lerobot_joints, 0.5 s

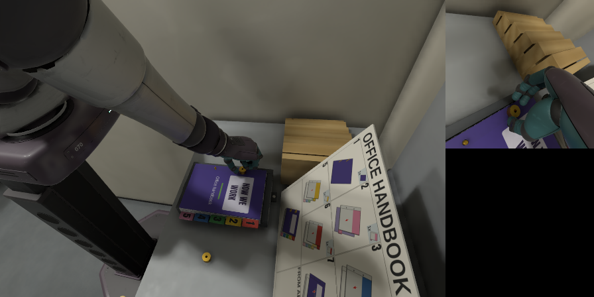R joints 24 68 35 124 7 -34 -59, 428 134 68, 0 0 -100, 82 57 0, 26, tips 15 27 124, 24 67 125, 6 67 125, -10 41 66, -21 39 60. Torso joints 804. Base. Camera 535 -267 586, -25 64 -72, 97 22 -13
{"j1.pos": 24.2, "j2.pos": 68.2, "j3.pos": 35.0, "j4.pos": 123.7, "j5.pos": 7.3, "j6.pos": -33.7, "j7.pos": -59.1, "grip.pos": 27, "thumb_x.pos": 14.8, "thumb_y.pos": 26.6, "thumb_z.pos": 124.2, "index_x.pos": 23.8, "index_y.pos": 67.5, "index_z.pos": 124.9, "middle_x.pos": 6.5, "middle_y.pos": 67.3, "middle_z.pos": 125.3, "ring_x.pos": -9.9, "ring_y.pos": 40.5, "ring_z.pos": 66.0, "little_x.pos": -21.5, "little_y.pos": 39.4, "little_z.pos": 59.7, "t1.pos": 804.0, "forward.pos": 0.0, "left.pos": 0.0, "turn_left.pos": 0.0}

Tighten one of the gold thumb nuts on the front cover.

{"j1.pos": 25.5, "j2.pos": 68.5, "j3.pos": 34.9, "j4.pos": 123.0, "j5.pos": 4.4, "j6.pos": -31.0, "j7.pos": -59.9, "grip.pos": 27, "thumb_x.pos": 14.6, "thumb_y.pos": 26.3, "thumb_z.pos": 124.6, "index_x.pos": 23.8, "index_y.pos": 67.5, "index_z.pos": 124.9, "middle_x.pos": 6.5, "middle_y.pos": 67.6, "middle_z.pos": 125.3, "ring_x.pos": -9.9, "ring_y.pos": 40.5, "ring_z.pos": 65.8, "little_x.pos": -21.3, "little_y.pos": 39.5, "little_z.pos": 59.7, "t1.pos": 804.0, "forward.pos": 0.0, "left.pos": 0.0, "turn_left.pos": 0.0}
